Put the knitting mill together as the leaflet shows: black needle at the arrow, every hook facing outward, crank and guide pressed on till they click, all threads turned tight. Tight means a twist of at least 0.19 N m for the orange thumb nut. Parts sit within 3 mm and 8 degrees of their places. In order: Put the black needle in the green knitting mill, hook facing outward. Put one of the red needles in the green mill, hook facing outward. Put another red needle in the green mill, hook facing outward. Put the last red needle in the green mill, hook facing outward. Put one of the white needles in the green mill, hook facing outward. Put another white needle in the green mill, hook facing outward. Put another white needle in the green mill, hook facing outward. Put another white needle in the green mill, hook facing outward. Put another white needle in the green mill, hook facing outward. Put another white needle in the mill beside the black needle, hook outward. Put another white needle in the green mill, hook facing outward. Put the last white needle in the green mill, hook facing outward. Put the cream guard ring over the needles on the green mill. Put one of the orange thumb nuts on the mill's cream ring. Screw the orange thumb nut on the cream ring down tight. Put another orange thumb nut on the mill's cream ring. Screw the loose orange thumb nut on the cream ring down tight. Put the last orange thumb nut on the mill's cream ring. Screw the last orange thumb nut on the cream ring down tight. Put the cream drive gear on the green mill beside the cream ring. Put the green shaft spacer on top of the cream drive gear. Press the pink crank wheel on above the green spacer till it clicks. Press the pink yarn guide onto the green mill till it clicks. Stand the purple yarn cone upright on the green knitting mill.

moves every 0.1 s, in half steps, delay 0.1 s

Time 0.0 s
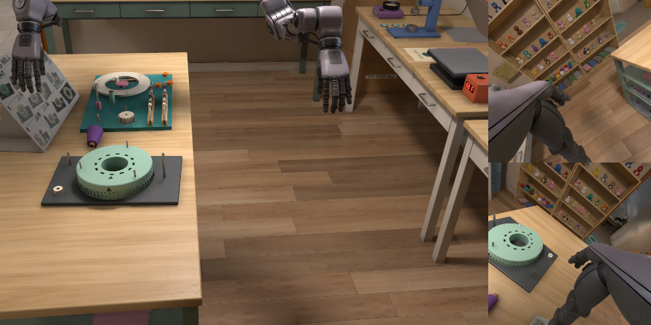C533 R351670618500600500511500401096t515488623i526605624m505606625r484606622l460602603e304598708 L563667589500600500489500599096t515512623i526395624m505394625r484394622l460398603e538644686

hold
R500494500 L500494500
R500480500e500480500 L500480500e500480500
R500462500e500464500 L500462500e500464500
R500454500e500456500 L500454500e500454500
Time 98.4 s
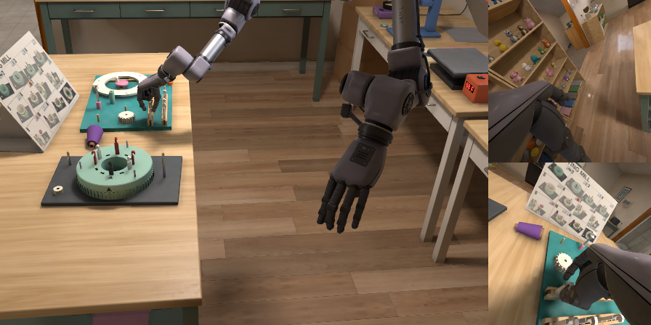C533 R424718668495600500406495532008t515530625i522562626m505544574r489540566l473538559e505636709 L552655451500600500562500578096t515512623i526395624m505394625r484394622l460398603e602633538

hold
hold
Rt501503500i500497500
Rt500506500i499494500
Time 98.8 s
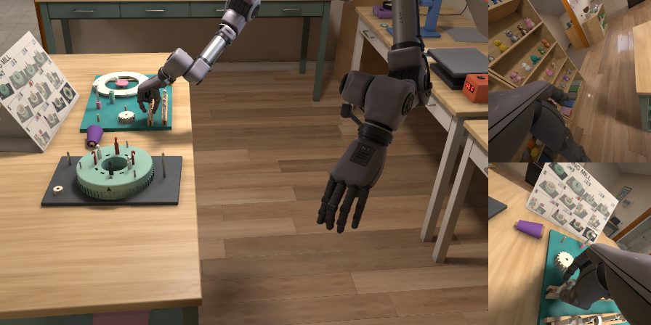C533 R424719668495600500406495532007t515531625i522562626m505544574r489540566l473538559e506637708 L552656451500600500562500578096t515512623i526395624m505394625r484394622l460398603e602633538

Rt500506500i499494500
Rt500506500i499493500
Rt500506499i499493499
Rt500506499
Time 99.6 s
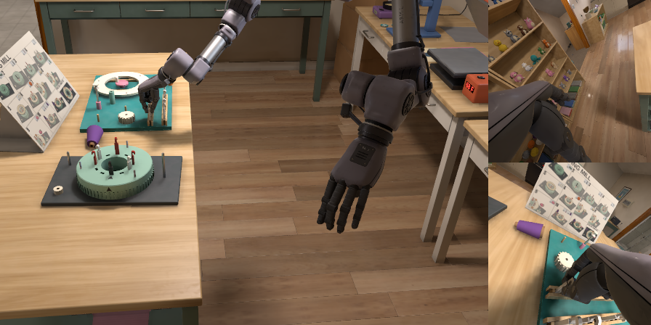C533 R424719668495600500406495532000t514538625i521553626m505544573r489541565l473538558e506637708 L552655451500600500562500578096t515512623i526395624m505394625r484394622l460398603e602633538

Rt503512496i499488495m500500497r500500497l500500498
Rt504512496m500500497r500500497l500500498
Rm500500497l500500498
Rm500500497r500500497l500500498
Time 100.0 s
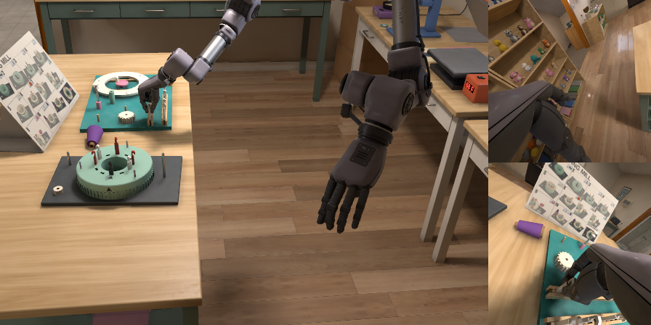C533 R424719668495600500406495532000t513539624i521553626m505544569r489541561l473538555e506637708 L552655451500600500562500578096t515512623i526395624m505394625r484394622l460398603e602633538

hold
R500498500m500500497r500501497l500501498
R500484500
R499468498
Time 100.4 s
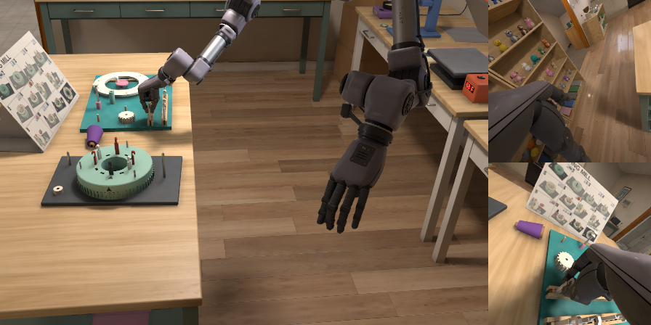C533 R424719668495600500406495532000t514539624i521553626m505544565r488541558l473538553e506637708 L552655451500600500562500578096t515512623i526395624m505394625r484394622l460398603e602633538

R498454487t504512496m500501498r500501499l500501499
R500452466502496499500
R498462427500488500500
R497476395500482500500
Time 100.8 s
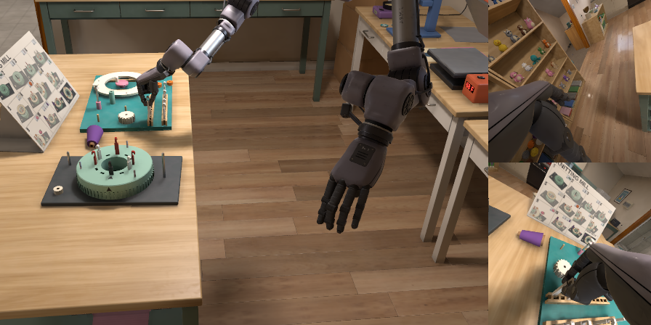C533 R423709663495600500405495530000t514538624i521553626m505545563r488542556l472539552e504635711 L552656452500600500562500578096t515512623i526395624m505394625r484394622l460398603e602633538

R498482375500478500500
R498484375500478500500
R496484379500480500500
R495482375498480501500
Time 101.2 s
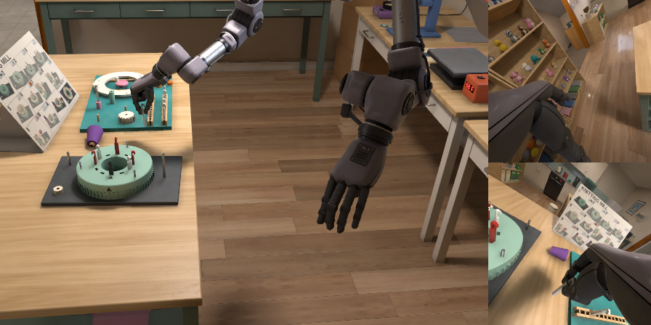C533 R423706638495600499401495516000t514538624i521553626m505545563r488542556l472539552e508645694 L552656452500600500562500578096t515512623i526395624m505394625r484394622l460398603e602633538

R496482376498480501500
R498484375498480501500
R496484374500478503500
R497486381500480503500
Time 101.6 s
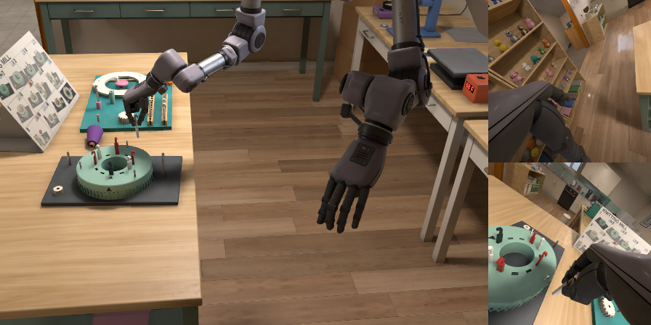C533 R422702612494600498400494501000t514538624i521553626m505545563r488542556l472539552e509651671 L552655451500600500562500578096t515512623i526395624m505394625r484394622l460398603e602633538

R497494395498482501500
R498504417499486498500
R498518454500492500500
R498526484
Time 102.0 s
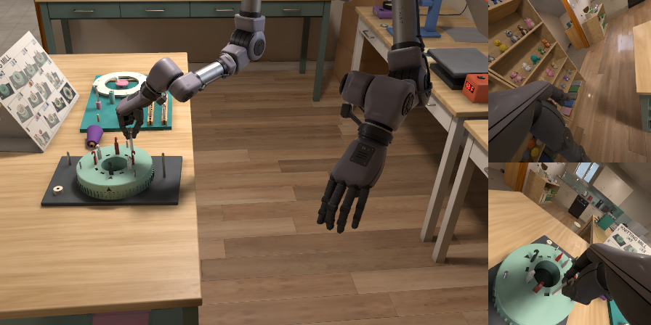C533 R421702591494600498401494490000t514538624i521553626m505545563r488542556l472539552e508651652 L552655451500600500562500578096t515512623i526395624m505394625r484394622l460398603e602633538

R500520500
hold
R501500502
hold
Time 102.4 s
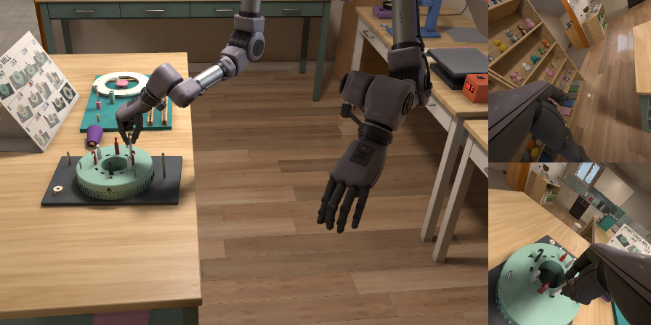C533 R421705591493600497401493489000t514538624i521553626m505545563r488542556l472539552e508651651 L552655451500600500562500578096t515512623i526395624m505394625r484394622l460398603e602633538

hold
hold
Rt505512496r500501499l500501499
hold
hold
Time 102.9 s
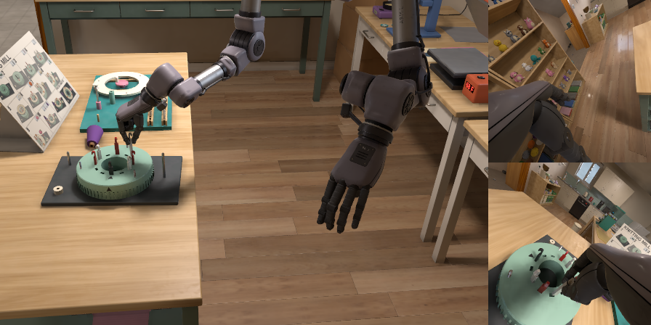C533 R421705591494600497401493489000t514538624i521553626m505545563r488543556l472540551e508651651 L552656451500600500562500578096t515512623i526395624m505394625r484394622l460398603e602633538

R499502498499500498500
R496506498496502495500
R494510499
R498512501
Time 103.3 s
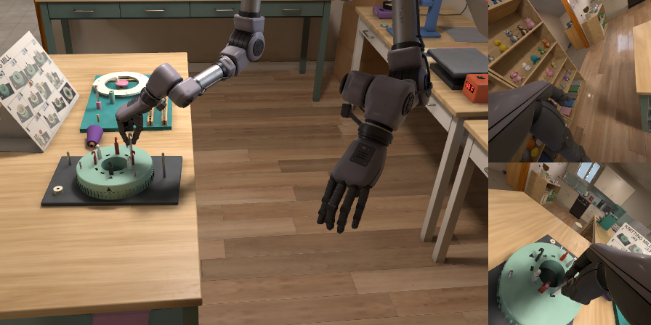C533 R421705590495600496401495490000t515538625i521553626m505545563r488543555l472540551e507651651 L552655451500600500562500578096t515512623i526395624m505394625r484394622l460398603e602633538

R501512502
R500510500
R500510500
R500512500
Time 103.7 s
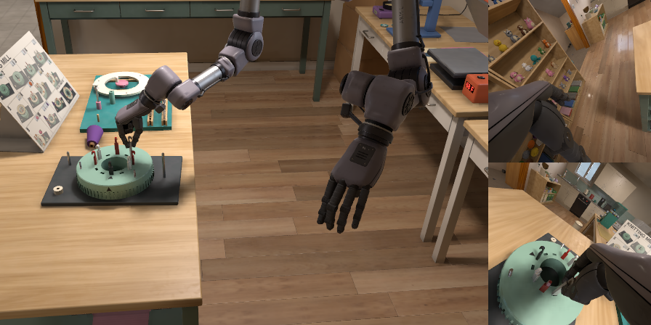C533 R421708591496600496401495490000t515538625i521553626m505545563r488543555l472540551e506651651 L552656451500600500562500578096t515512623i526395624m505394625r484394622l460398603e602633538

R500512500
R500512500
R500512500
R500512500
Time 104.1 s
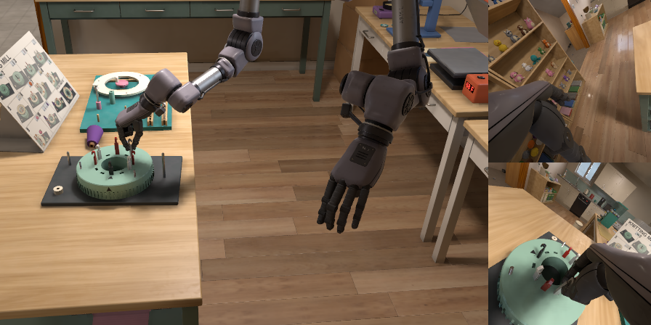C533 R421710591496600496401495490000t515538625i521553626m505545563r488543555l472540551e506651651 L552655451500600500562500578096t515512623i526395624m505394625r484394622l460398603e602633538

R500510500
R500512500
R500512500
R499510498
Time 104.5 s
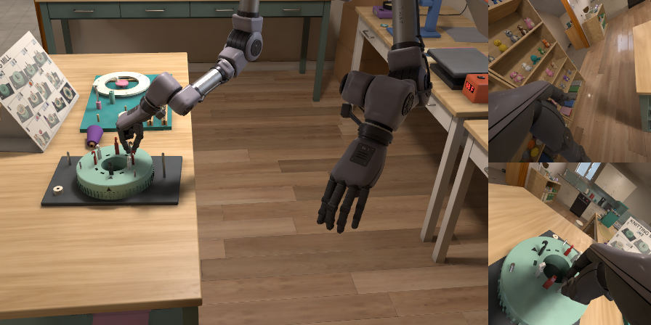C533 R421713591496600496401495490000t515538625i521553626m505545563r488543555l472540551e506651650 L552656451500600500562500578096t515512623i526395624m505394625r484394622l460398603e602633538

R500508500
hold
R500502500499500498500
hold
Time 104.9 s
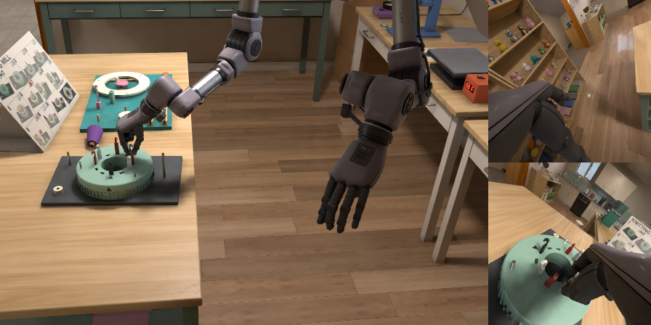C533 R421714591496600496401495490000t515538625i521553626m505545563r488543555l472540551e506651650 L552656451500600500562500578096t515512623i526395624m505394625r484394622l460398603e602633538

R499500498500500500500
hold
hold
Rt502507498i500494498
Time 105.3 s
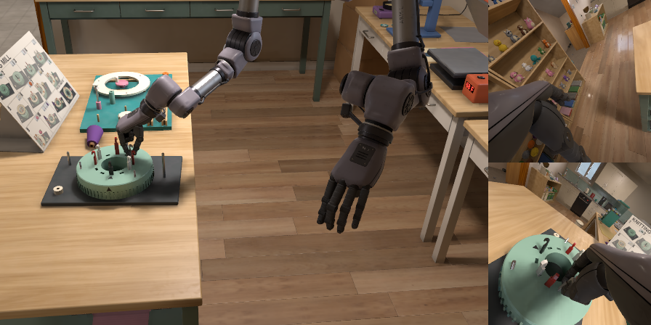C533 R421715591496600496401496490000t515538625i521553626m505545563r488543555l472540551e505651650 L552656452500600500562500578096t515512623i526395624m505394625r484394622l460398603e602633538

Rt500501500i500500501
Rt500499500
Ri500501500
Rt501499499i500501499
hold
Rt501495500i501506499m500500501
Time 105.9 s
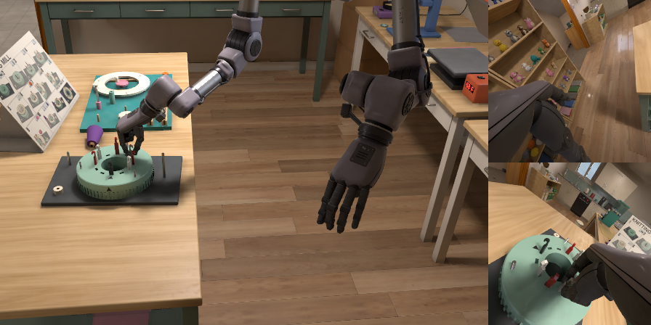C533 R421715590496600496401496490000t515536624i521555626m505545563r488543555l472540551e505651650 L552656451500600500562500578096t515512623i526395624m505394625r484394622l460398603e602633538

Rt501492500i501508500m500499505r500498505l500499504
Rt500494500m500500506r500499505
Rt500499500i500503500m500500506r500499505l500499504
R500490500m500500506r500499505l500499504
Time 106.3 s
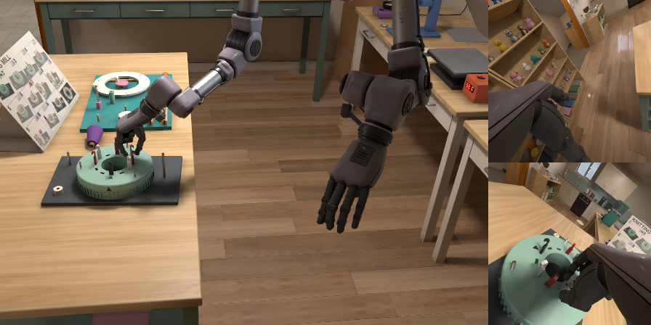C533 R421715590496600496401496490009t515529624i522562626m505544568r488542560l472539554e505651650 L552656451500600500562500578096t515512623i526395624m505394625r484394622l460398603e602633538

R500472500m500499505r500499505l500499504
R500448503r500499504l500499503
R500424507l500499502
R500424534502504499500
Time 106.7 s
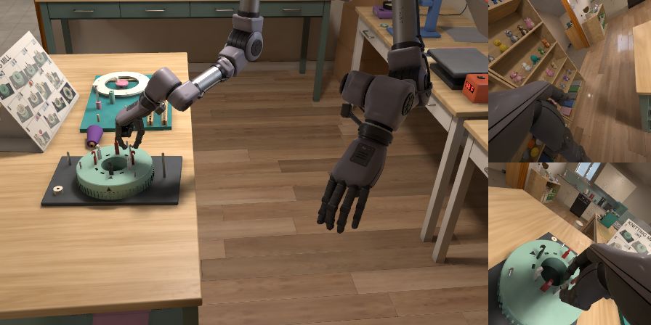C533 R421707591496600495401495490007t515530624i522562625m505543574r489541565l473538559e506651651 L552655451500600500562500578096t515512623i526395624m505394625r484394622l460398603e602633538

R503448575502510499500
R503480609502516499500
R503500622500518500500
R500510619500518500500
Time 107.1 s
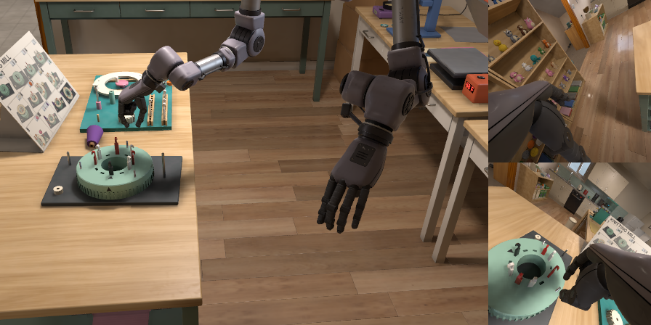C533 R422698607496600496400496498007t515531624i522562625m505543574r489540566l473538559e508651663 L552656452500600500562500578096t515512623i526395624m505394625r484394622l460398603e602633538

R502512620503518500500
R501512623503518500500
R503512622502518499500
R501514623500518500500
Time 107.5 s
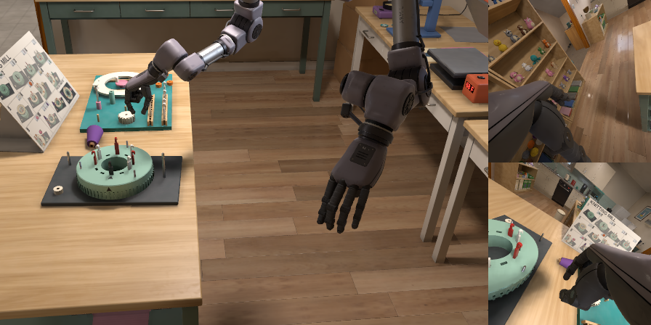C533 R422700633495600497401496511007t515531624i522562625m505543574r489540566l473538559e507647686 L552655451500600500562500578096t515512623i526395624m505394625r484394622l460398603e602633538

R502512620501518502500
R503512622503518500500
R502512620502518499500
R503512612500516500500
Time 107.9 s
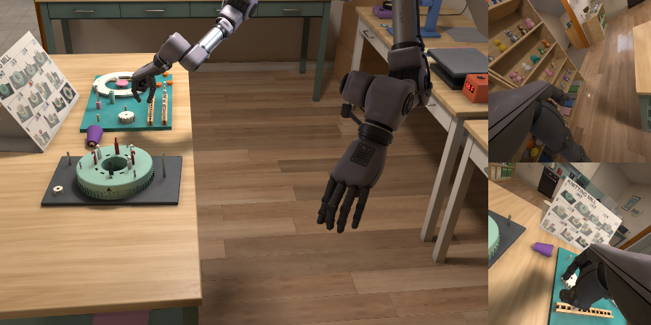C533 R422703658495600499403495524007t515531624i522562625m505543574r489540566l473538559e503636709 L552655451500600500562500578096t515512623i526395624m505394625r484394622l460398603e602633538

R503510595500514500500
R501512566502510499500
R499520536
R501520514
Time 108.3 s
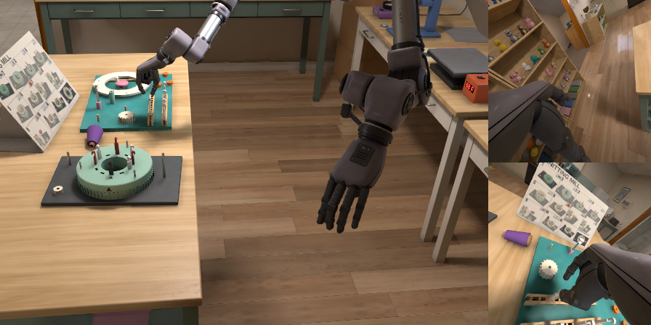C533 R422705676495600499405496532007t515531624i522562625m505543574r489540566l473538559e498623723 L552656452500600500562500578096t515512623i526395624m505394625r484394622l460398603e602633538

R502512503
hold
hold
hold
hold
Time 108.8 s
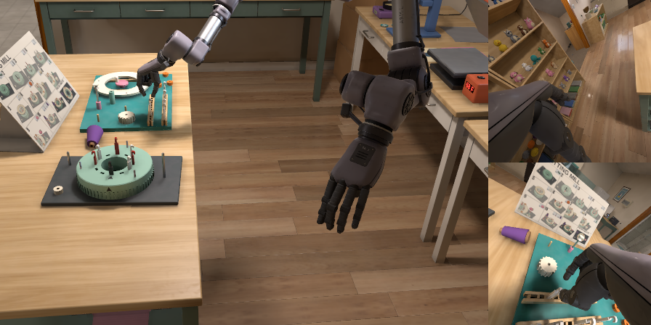C533 R423707677495600500405496532007t515531624i522562625m505543574r489540566l473538559e499623723 L552656451500600500562500578096t515512623i526395624m505394625r484394622l460398603e602633538

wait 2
R498516501
R497534502499500498500
R497544502
R498542501499500498500
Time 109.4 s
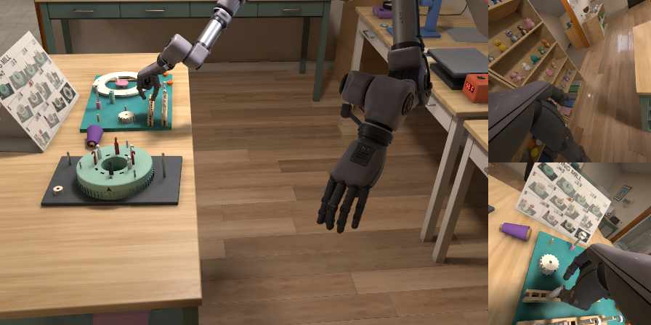C533 R422712677496600499405497532007t515531624i522562625m505543574r489540566l473538559e500626721 L552655451500600500562500578096t515512623i526395624m505394625r484394622l460398603e602633538

R500536500
R500526500
R500514500
R500506500
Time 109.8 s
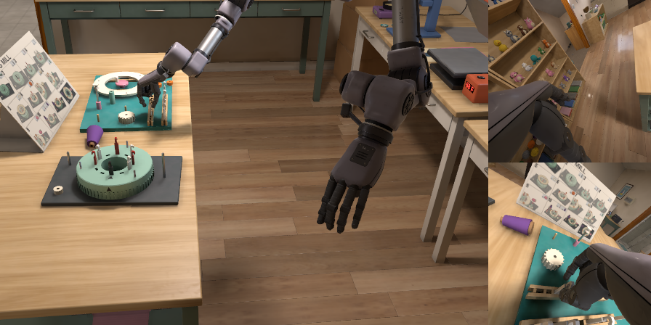C533 R422719677497600499405497532007t515531624i522562625m505543574r489540566l473538559e502630716 L552655451500600500562500578096t515512623i526395624m505394625r484394622l460398603e602633538

hold
hold
Rt500502500i500499500
Rt500505500i500496500
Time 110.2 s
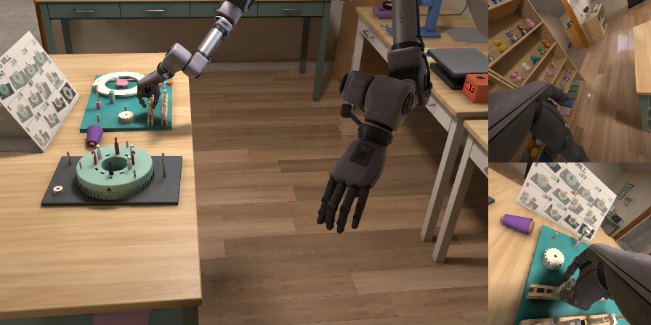C533 R422719677496600499405497532007t515531624i522562625m505543574r489540566l473538559e502631715 L552656451500600500562500578096t515512623i526395624m505394625r484394622l460398603e602633538

hold
Rt500505500i500496500
Rt500505500i500496500
Rt500505500i500496500
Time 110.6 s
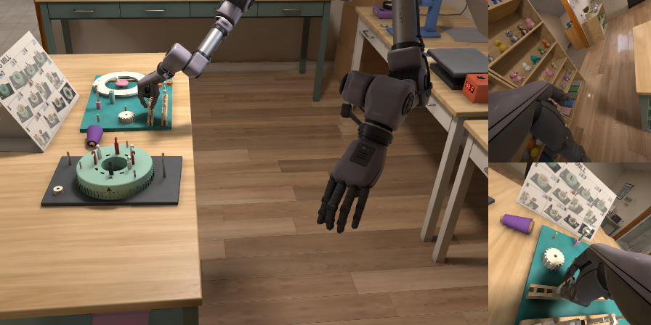C533 R422719677496600499405497532000t515536625i521558625m505543574r489540566l473538559e502631715 L552656451500600500562500578096t515512623i526395624m505394625r484394622l460398603e602633538

Rt500505500i500495500
Rt500501500i500498500
Rt501505498i500495498
Rt501510496i499491496m500500497r500500497l500500498
Rt501513495i499489495
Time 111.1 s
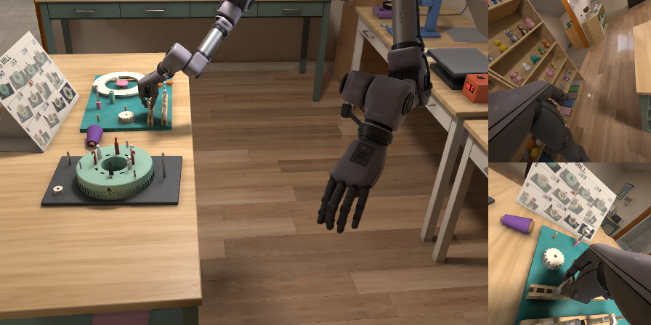C533 R422719677497600499405497532000t515538625i521555626m505543574r489540566l473538559e502631716 L552656451500600500562500578096t515512623i526395624m505394625r484394622l460398603e602633538

Rm500500497r500500497l500500497
Rt502512496m500500497r500500497
Rm500500497l500500498
Rm500500497r500500497l500500498
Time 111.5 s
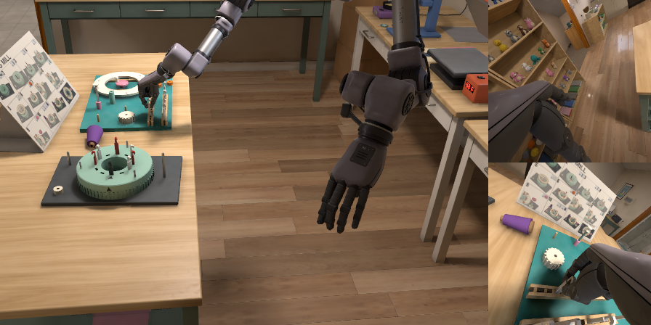C533 R422719677497600499405497533000t514540624i521554625m505543569r489540561l473538556e502631715 L552655451500600500562500578096t515512623i526395624m505394625r484394622l460398603e602633538

hold
Rt503511496m500500497r500501497l500501498
R498498501
Rm500500497r500501498l500501498
hold
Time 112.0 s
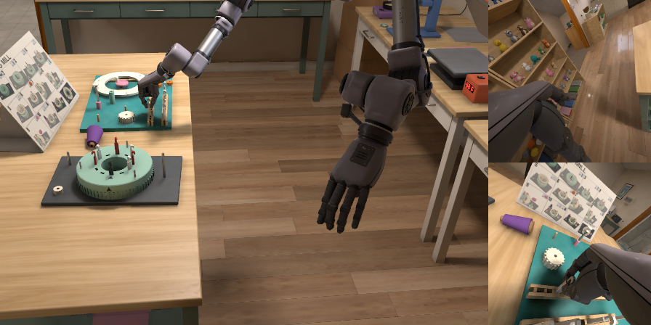C533 R422719677497600499405497533000t514540624i521554625m505543565r488541558l473538553e502631716 L552655451500600500562500578096t515512623i526395624m505394625r484394622l460398603e602633538

Ri499489496m500501498r500501499l500501498
hold
hold
R498484501
R499468498
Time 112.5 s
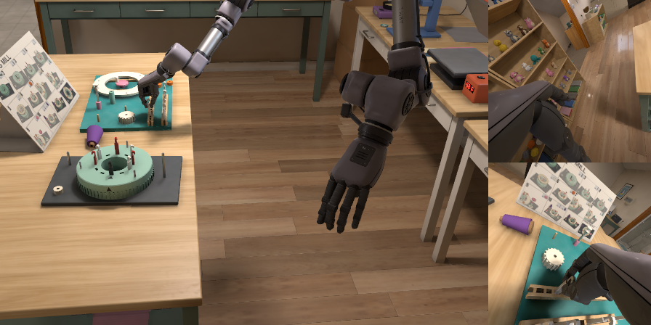C533 R422719677497600499405497533000t515539624i521554625m505544563r488542556l472539551e502631716 L552656451500600500562500578096t515512623i526395624m505394625r484394622l460398603e602633538

R498454487500498500500
R498450467500492500500t502508498i499493497r500501499l500501500
R495458432501478502500t502505499i499495498m500500501r500500501
R492468402501464502500m500500502l500500501
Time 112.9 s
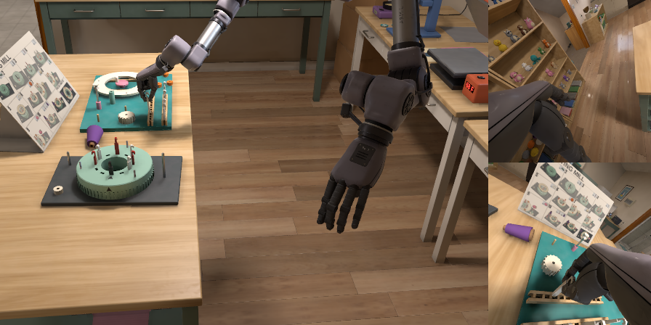C533 R422710674496600498405497530000t514539624i521554625m505544563r488543556l472540551e499627720 L552656452500600500562500578096t515512623i526395624m505394625r484394622l460398603e602633538

R492476382498458501500m500500503r500499502l500499502
R490476378498458501500r500499502
R490476378501458502500
R490474378501458502500m500500501l500500501
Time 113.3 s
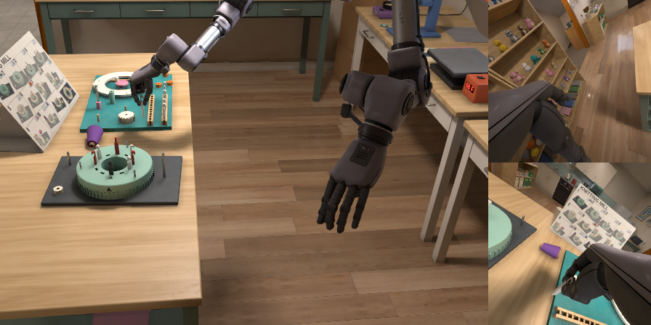C533 R420704651496600498400496503000t515539625i521555625m505544566r488542558l472539553e501635710 L552656452500600500562500578096t515512623i526395624m505394625r484394622l460398603e602633538

R491474380498458501500t502506498
R491476380498460501500t502507498
R491476383498460501500
R491476380498458501500t502506498
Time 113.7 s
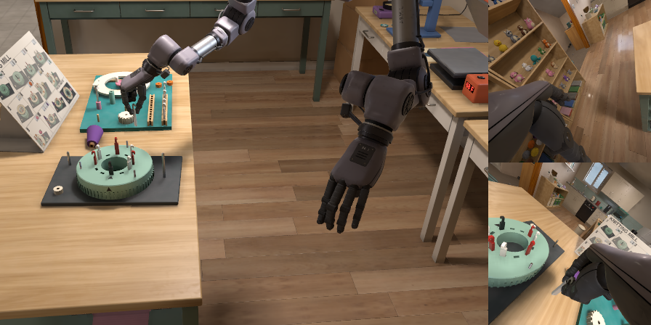C533 R418699626496600497404495474000t515539625i521555625m505544566r488542559l472539554e501644693 L552656452500600500562500578096t515512623i526395624m505394625r484394622l460398603e602633538

R489478384500458503500
R491488390498460501500t502507498i499493498
R494516420498472501500t502509497i499492497m500500499r500500499l500500499
R497546455500486500500t502510497i499491496m500500498r500501498l500500498
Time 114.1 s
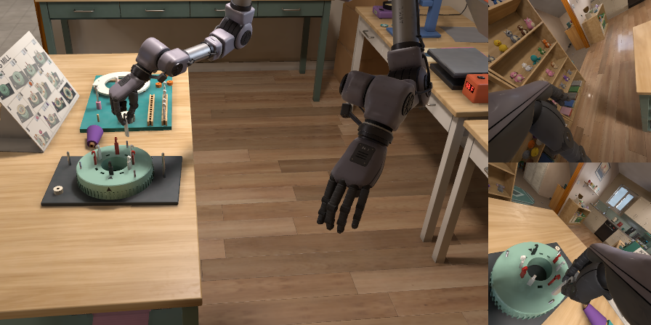C533 R416695601496600495416494447000t515539624i521555626m505544566r488542559l472539554e497649673 L552655451500600500562500578096t515512623i526395624m505394625r484394622l460398603e602633538

R501552482500494500500t502511497i499490496m500500497l500501498
R501538494t502512496i499489495r500501498
R498518501
Rt502508497i499492497l500500499
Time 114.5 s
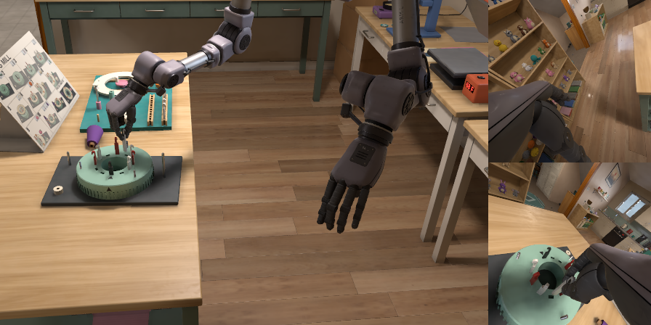C533 R416704595496600495420494440000t515540624i521555625m505544564r488543557l472540552e497650666 L552655451500600500562500578096t515512623i526395624m505394625r484394622l460398603e602633538

R501502502t503505498i500495498r500500501l500499500
Rm500500502r500499502l500499501
Rl500499502
Rm500500502r500499502
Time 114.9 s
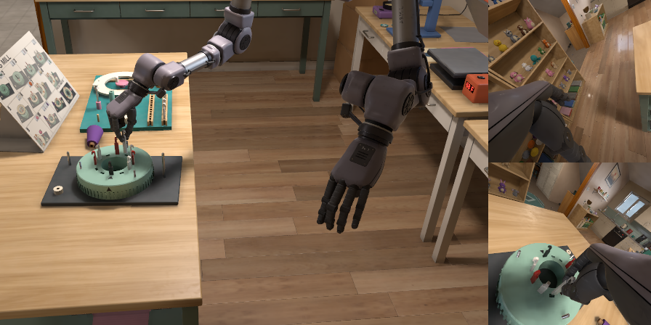C533 R416705595496600494420493441000t515539624i521555625m505544564r488543557l472539552e497650666 L552656451500600500562500578096t515512623i526395624m505394625r484394622l460398603e602633538

hold
hold
hold
R498502501499500498500
R495504504498498494500
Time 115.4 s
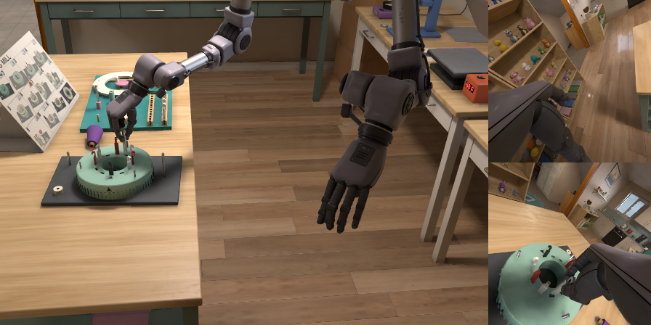C533 R416705595496600494420493441000t516539624i521555625m505544566r488542559l473539553e497650666 L552655451500600500562500578096t515512623i526395624m505394625r484394622l460398603e602633538

R496508505498496494500
R497510502
R503512500t501505499m500500501l500500501
R502512499
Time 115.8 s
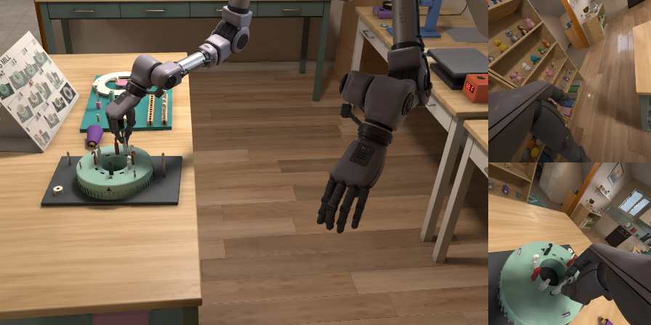C533 R415707596499600493421495439000t516539624i521555625m505544566r488542559l473539553e495650667 L552656452500600500562500578096t515512623i526395624m505394625r484394622l460398603e602633538

R500512500
R500512500
R500510500
R500512500
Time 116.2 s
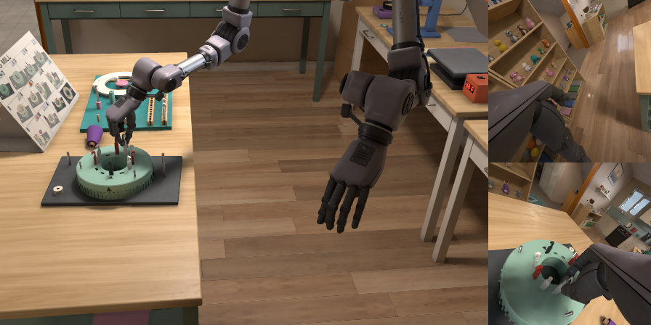C533 R415709596499600493421495439000t515539625i521555625m505544567r488542559l473539554e496650666 L552655451500600500562500578096t515512623i526395624m505394625r484394622l460398603e602633538

R500512500
R500512500
R500510500
R500510500
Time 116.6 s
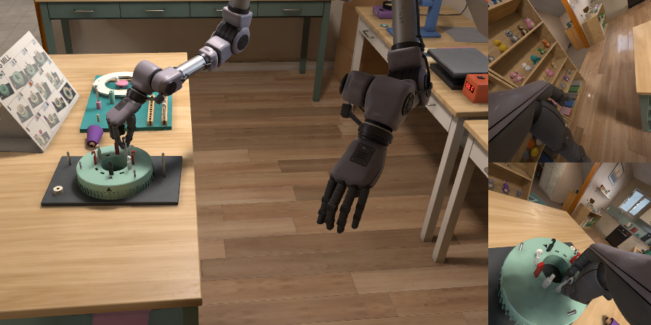C533 R415712596499600493421495439000t515539625i521555625m505544567r488542559l473539554e496650666 L552656451500600500562500578096t515512623i526395624m505394625r484394622l460398603e602633538

R500508500
hold
R500502500
hold
